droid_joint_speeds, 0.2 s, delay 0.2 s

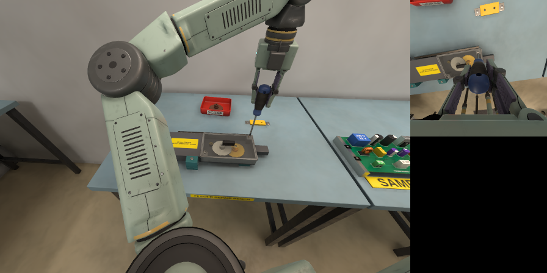R joints -12 120 69 89 58 108 -58, 570 -305 220, 0 0 -100, -51 -86 0, 31. Torso joints 586. Base. Head -17 45. Camera 234 -24 458, 68 -21 -71, -29 -96 0

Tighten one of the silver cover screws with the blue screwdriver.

[0.00, 0.02, 0.01, -0.02, -0.01, 0.00, -2.18, 1.00, -0.006, 0.000, 0.000, 0.00, 0.00, 0.00]
